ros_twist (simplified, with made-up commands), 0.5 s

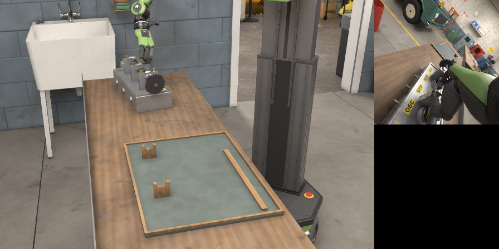R 390 -466 1002, 15 -12 -98, 64 77 0, 11, tips 17 29 106, 18 66 107, 7 43 74, -10 40 66. Base. Camera 1880 534 1562, -79 -43 -43, -47 88 -1

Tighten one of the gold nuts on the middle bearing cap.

twist: {linear: {x: -0.001, y: -0.002, z: 0.000}, angular: {x: 0.00, y: 0.00, z: 0.00}}
gripper: {position: 0.003}
thumb: {thumb_x: 0.000, thumb_y: 0.010, thumb_z: 0.000}
index: {index_x: 0.000, index_y: -0.010, index_z: 0.000}
middle: {middle_x: 0.000, middle_y: 0.000, middle_z: 0.000}
ring: {ring_x: 0.000, ring_y: 0.000, ring_z: 0.000}
cmd_vel: {linear: {x: 0.000, y: 0.000}, angular: {z: 0.000}}
